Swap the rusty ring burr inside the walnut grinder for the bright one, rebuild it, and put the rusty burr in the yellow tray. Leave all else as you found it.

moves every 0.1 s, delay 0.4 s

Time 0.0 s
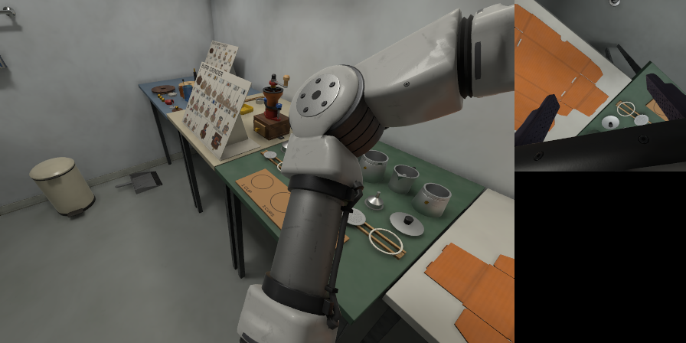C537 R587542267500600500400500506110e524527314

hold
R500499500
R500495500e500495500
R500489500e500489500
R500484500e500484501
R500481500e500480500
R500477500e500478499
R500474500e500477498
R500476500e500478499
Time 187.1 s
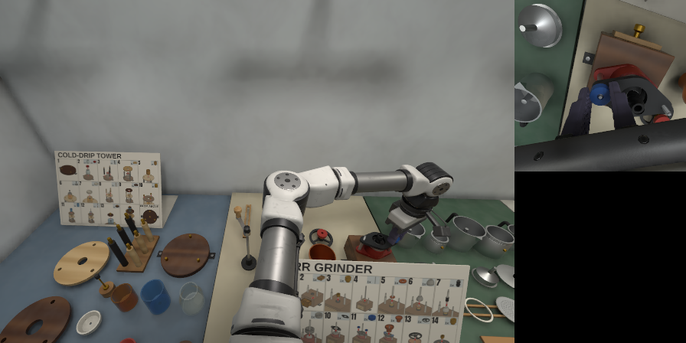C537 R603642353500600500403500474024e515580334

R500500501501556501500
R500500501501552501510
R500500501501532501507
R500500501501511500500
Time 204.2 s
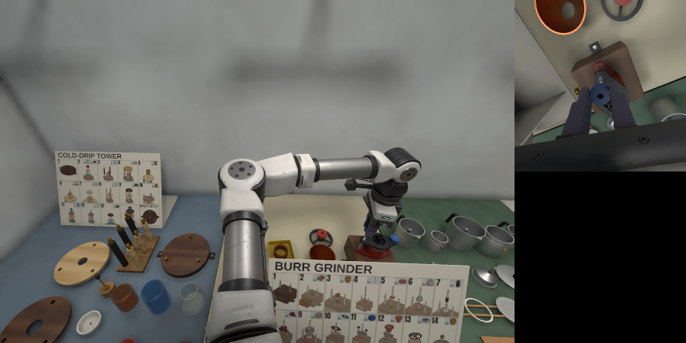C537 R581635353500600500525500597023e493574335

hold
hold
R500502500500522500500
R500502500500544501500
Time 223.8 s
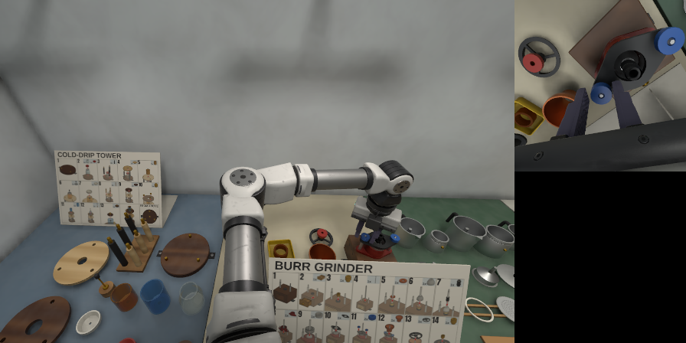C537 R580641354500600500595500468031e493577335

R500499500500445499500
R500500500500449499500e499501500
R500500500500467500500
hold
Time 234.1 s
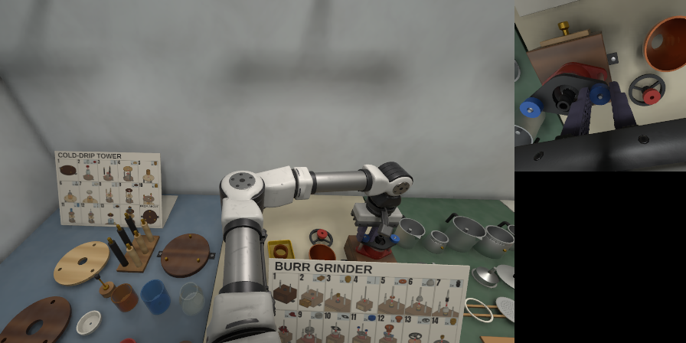C537 R581642354501600500403501525024e493580335

R499500501500534501507
R499500501500513501500
hold
hold
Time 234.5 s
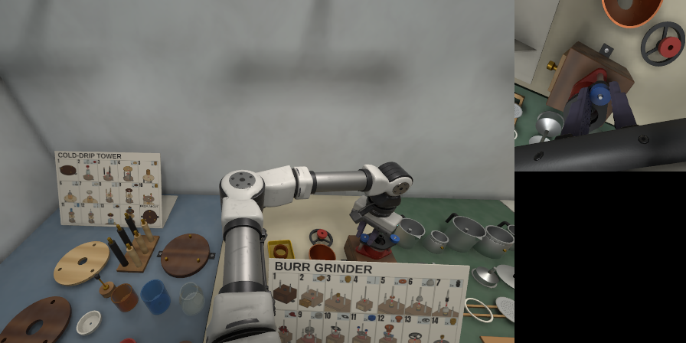C537 R581642353500600500451501587024e493580335

hold
hold
hold
R500500500500480499500
R500500500500461499500
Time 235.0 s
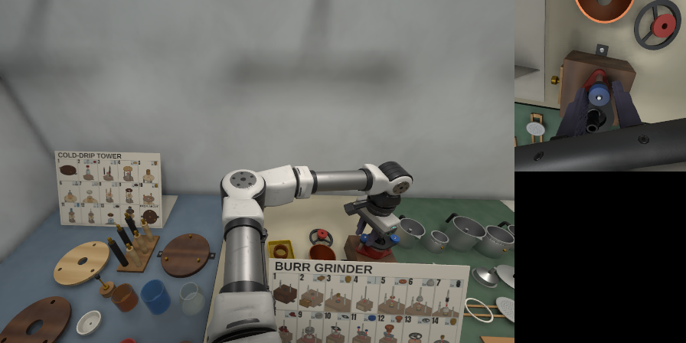C537 R581642354500600500462500592031e493579335

R500500500500454500500
R500500500500453500500e500501500
R500500500500453500500
R500500500500453500500
R500500500500453500500
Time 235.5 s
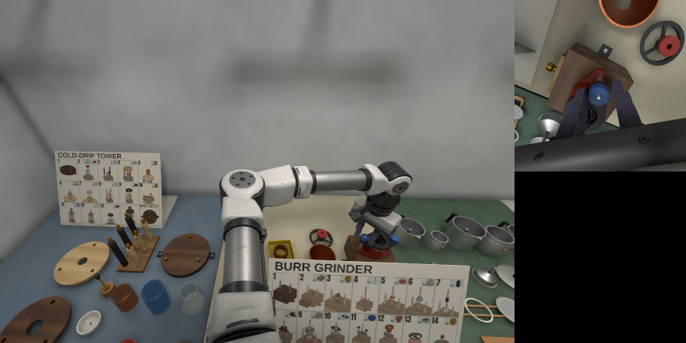C537 R581642354500600500425500566031e493579335

R500500500500453499500
R500500500500454499500e499502500
R500500500500454500500
R500500500500453500500
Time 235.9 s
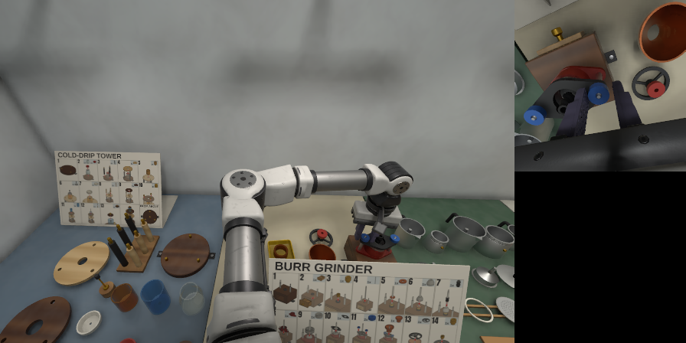C537 R581642354500600500400500501031e493579335

R500498500500456500540
R500490499500472500540
R499482499500489500540
R494485499500492500540
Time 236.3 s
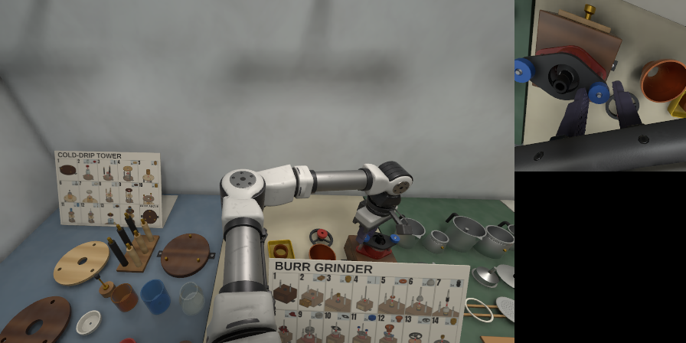C537 R581642354500600500423500436031e493579335

R486493499500487499540
R473504497500484499540e471505496
R461512496500483500500
R456521495500483500500
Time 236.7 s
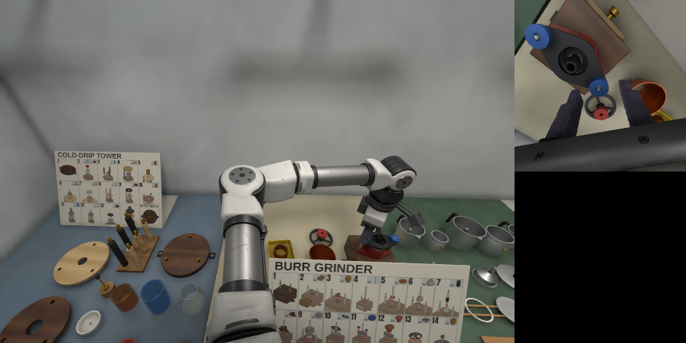C537 R579637353500600500445500416061e492576335

R456527495500483500500
R462532496499483501500
R471533497499484501500
R483527498500487500500
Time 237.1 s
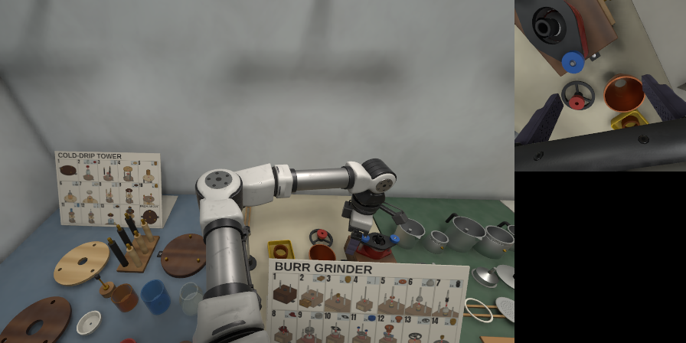C537 R565642352500600500468500405101e477579332

R493518499500489500500
R498509500
R500503500500498500500
hold
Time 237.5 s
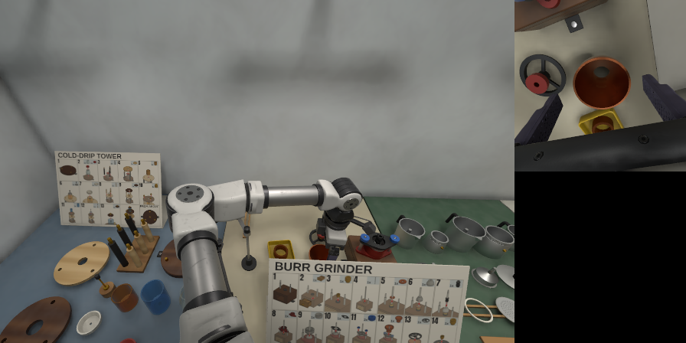C537 R552655350500600500491500400101e466585328

hold
R500506501
R500513501
R500514501
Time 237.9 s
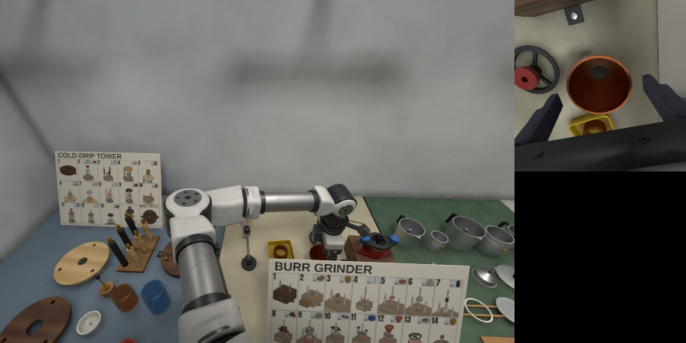C537 R552657350500600500497500400101e465586328

R500510500
R500506500
hold
hold
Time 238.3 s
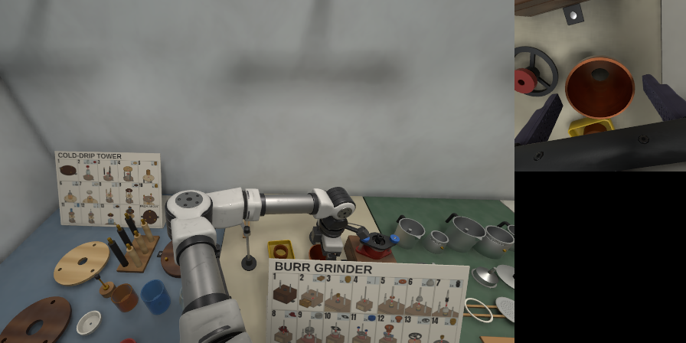C537 R552661350500600500497500400101e466588328

R500500500500500500460
R500500500500500500460
R500500500500500500460
R500500500500500500460
R500500500500500500460
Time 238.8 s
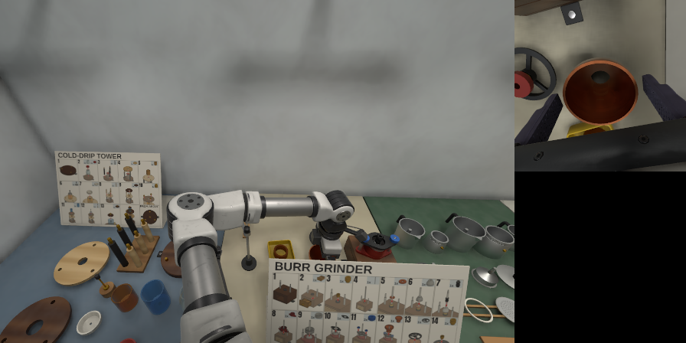C537 R552663350500600500497500400101e466589328

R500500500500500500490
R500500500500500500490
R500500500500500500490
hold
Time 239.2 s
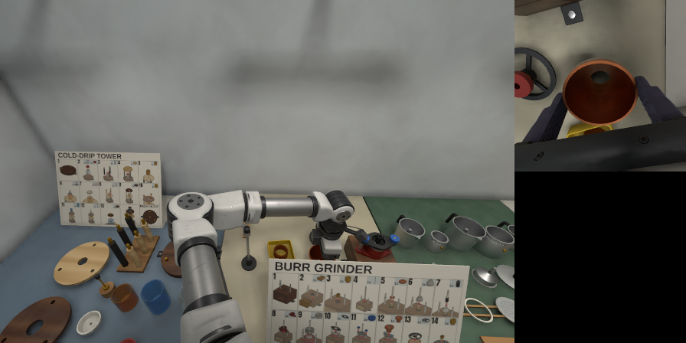C537 R552663350500600500497500400084e466589328

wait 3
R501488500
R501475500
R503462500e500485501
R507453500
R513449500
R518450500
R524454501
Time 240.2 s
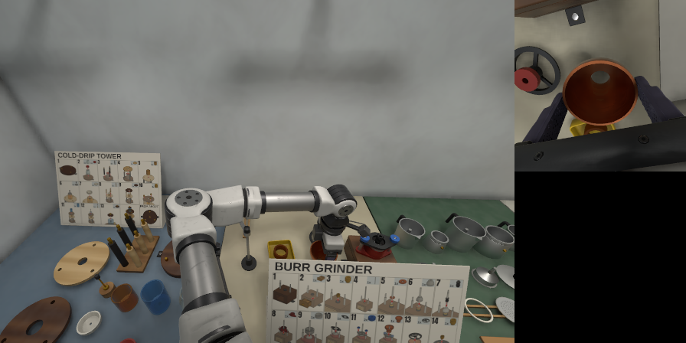C537 R552653350500600500497500400084e466584328

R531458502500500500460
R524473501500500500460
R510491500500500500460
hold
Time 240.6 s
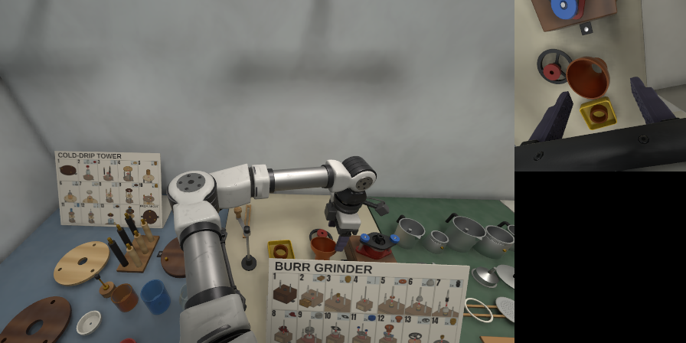C537 R560632351500600500497500400074e472574330

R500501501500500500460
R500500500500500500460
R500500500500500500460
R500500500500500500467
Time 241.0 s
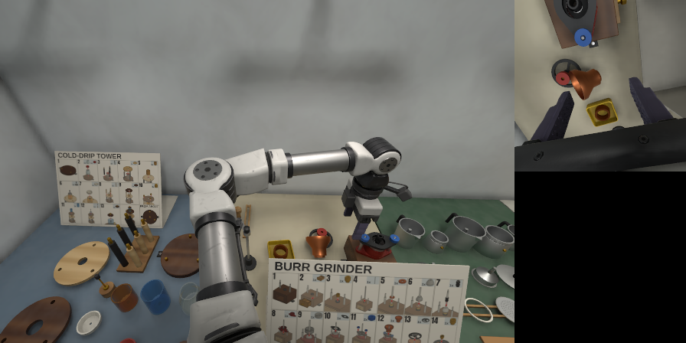C537 R566625351500600500497500400056e478570332

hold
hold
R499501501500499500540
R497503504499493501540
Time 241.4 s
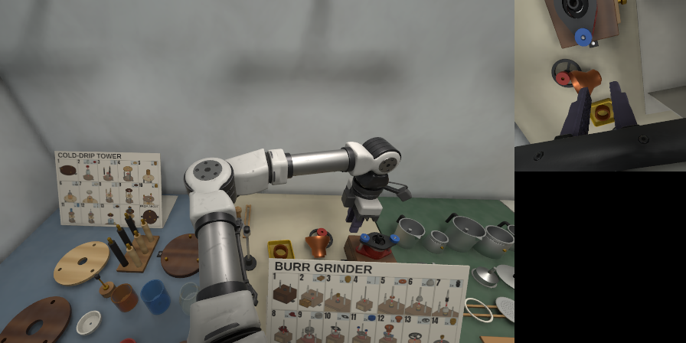C537 R566625351500600500497500400011e479570332

R495506508497486503540
R494507510496483504540
R493508510496482504540
R492508510497482503540
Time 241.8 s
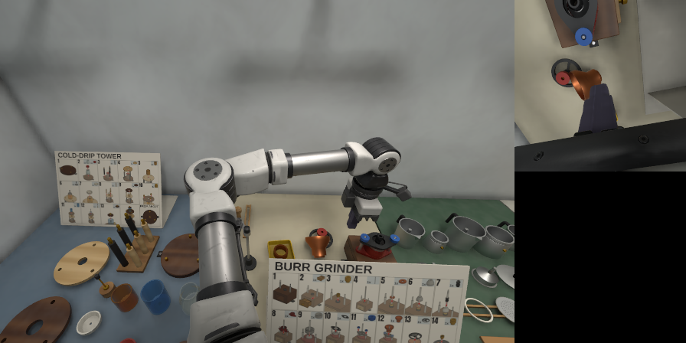C537 R565625352499600499501499400004e479570332

R493507510497482503540
R493507510496482504540
R494508510496482504527
R493508510497482504500
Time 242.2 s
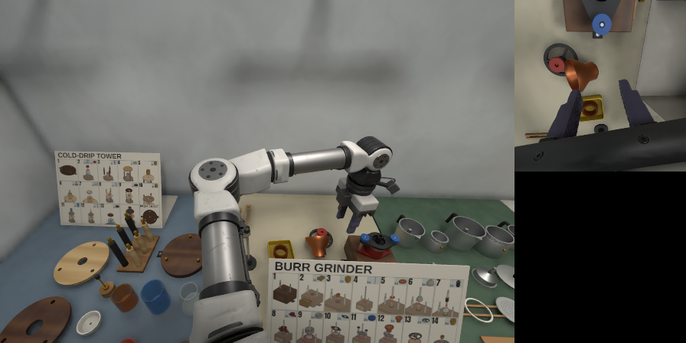C537 R562629356495600492527494404061e480571332

R493507510497482504500
R494507510497482504500
R494508510497482504500
R494508509496482503500
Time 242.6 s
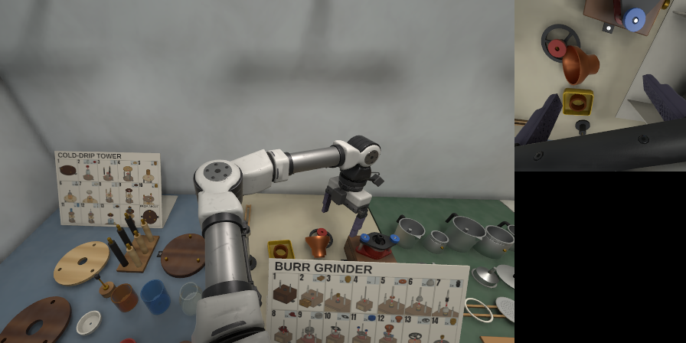C537 R559632361492599485553491416103e482572333

R494508509496482503500
R494509510497482504500
R495511509497482504500
R496512509496482504500
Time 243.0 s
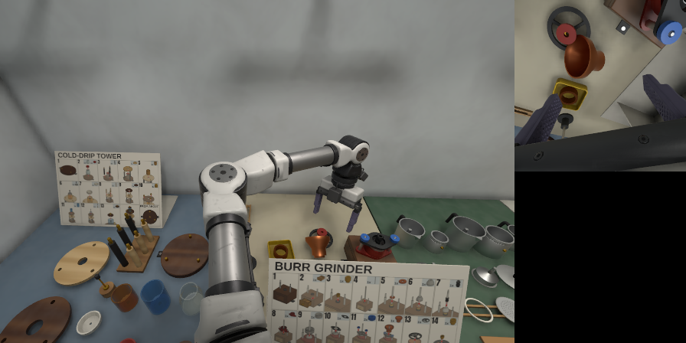C537 R557635365492597477574491434103e484574333

R496513509496482503500
R496514508497482503500
R496516508497482504500
R497517507497482504500
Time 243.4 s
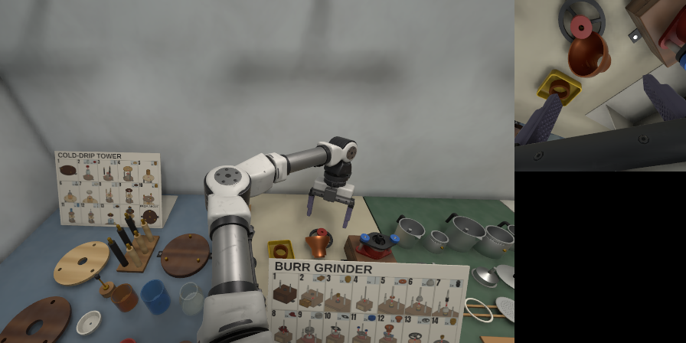C537 R554640369493595469590493457103e486577334

R498518507497482504500
R498517506497484503500
R498515504497488502500
R499509503499493501500
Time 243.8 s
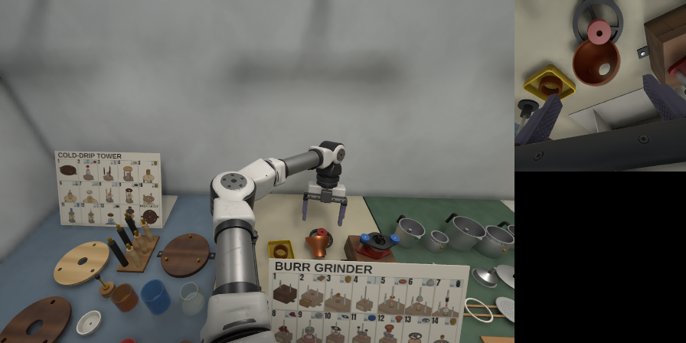C537 R553647372497593463599497484103e488581334

hold
hold
hold
R500508496
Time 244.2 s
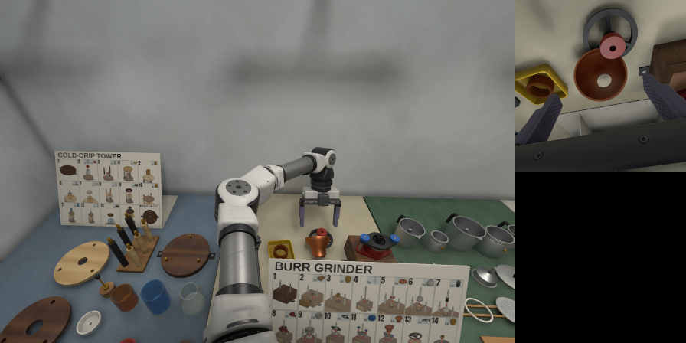C537 R552653374501591459600500502103e490585334

R500517492
R500522490
R500522490
R500520491
R500515493
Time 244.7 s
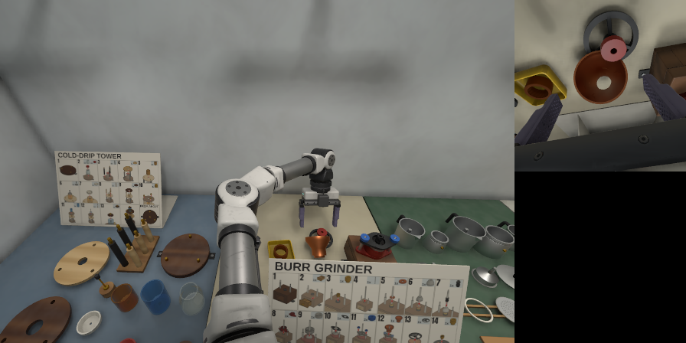C537 R552655373501591459600500502103e489587334

R500508497
hold
hold
R500500500500500500460
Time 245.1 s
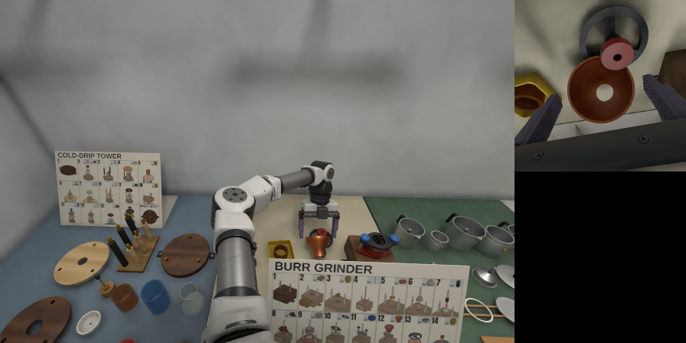C537 R552664369501591459600500502103e487591334

R500500500500500500460
R500500500500500500460
hold
R500500500500500500460
R500500500500500500490
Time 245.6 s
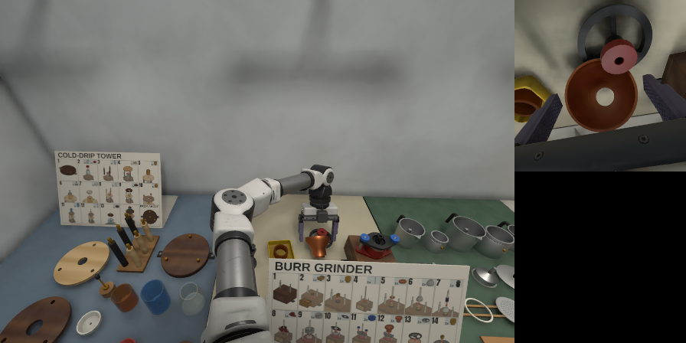C537 R552665368501591460600500502103e487591334

R500500500500500500490
R500500500500500500490
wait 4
R500499495
R500496491
R500491490
R500486492
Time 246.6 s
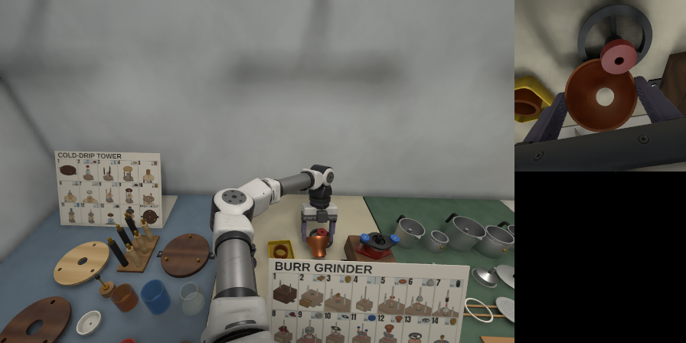C537 R552665368501591459600500502083e487591334

R501479495501503499500
R502473497503506497500
R502474497505510495500
R502479498506513493500
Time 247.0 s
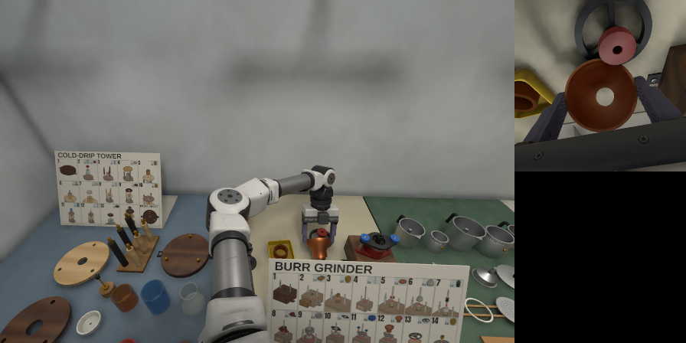C537 R552663365501592460600500502083e483589333

R503482499507515492500
R504482499508515492500
R504481498507515492500e486497497
R504482498507515492500e487498496
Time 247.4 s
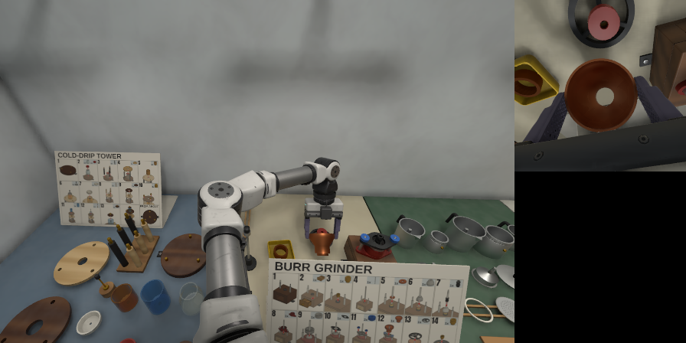C537 R553653363502594465599494491083e479583332

R504482498507515492500
R504482499508514492500
R504482498508514492500
R504481498507515491500
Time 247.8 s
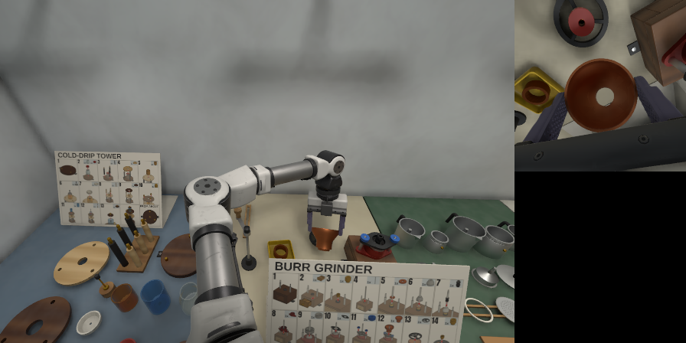C537 R555645363507597475593485467083e473581331

R504481498507515492500
R504482498508515492500
R505483498508515492500
R506483497507514492500
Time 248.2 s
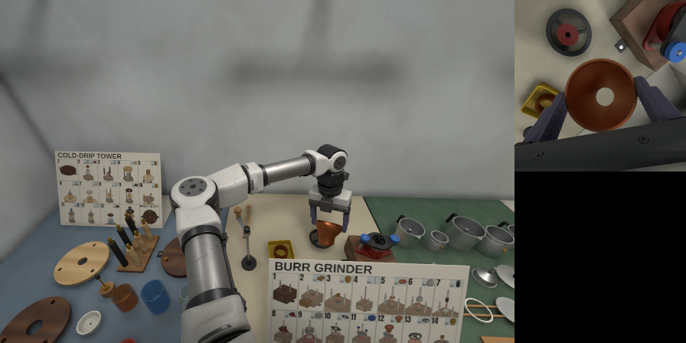C537 R557637362515598485581479446083e468579329

R508485497507514492500
R509486497508515492500
R511488495508515491500
R513490495508515491500
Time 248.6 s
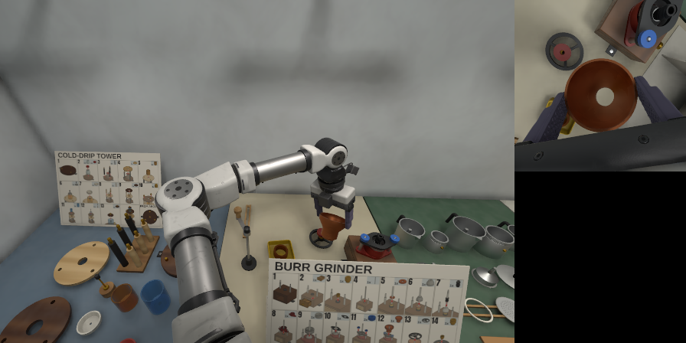C537 R559629362525597492564478426083e463579327

R514491495508515492500
R516492494507515492500
R518495493507514492500
R519496493508514492500
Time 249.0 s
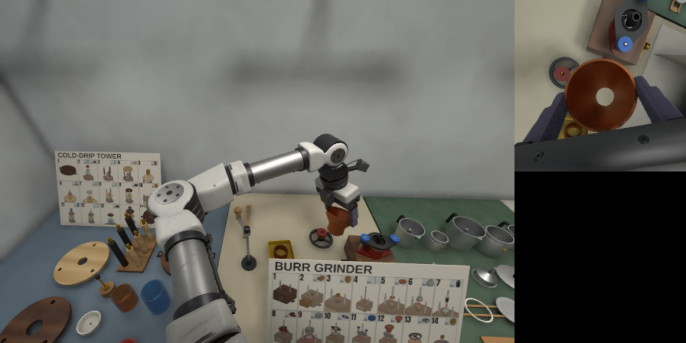C537 R563624360536593497543481412083e461581325

R521498492508515492500
R522499492508515492500
R520500493507513492500
R516500494505510494500
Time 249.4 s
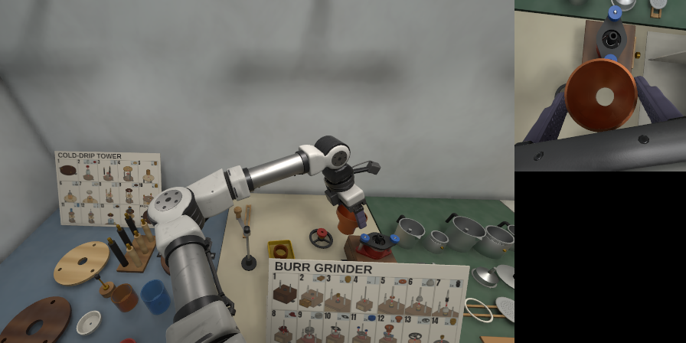C537 R570621357546589499521488403083e461585326

R509500496503505497500
R503499498501502499500
hold
hold
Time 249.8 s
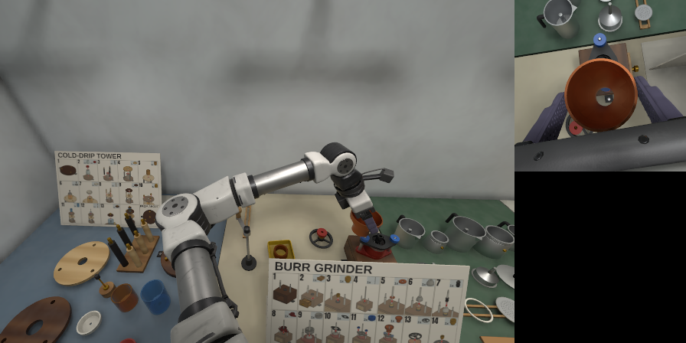C537 R579621354556583498500498400083e464591326

R508500500
R518501500
R525502499
R526504499
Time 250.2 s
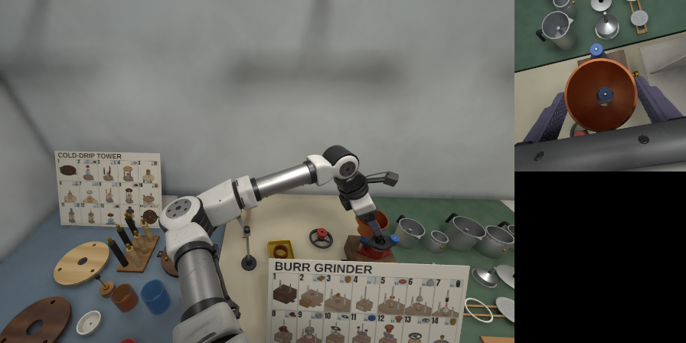C537 R581621353557582498496500400083e464591327

R519507499
R510510500
R504512500
R501512499
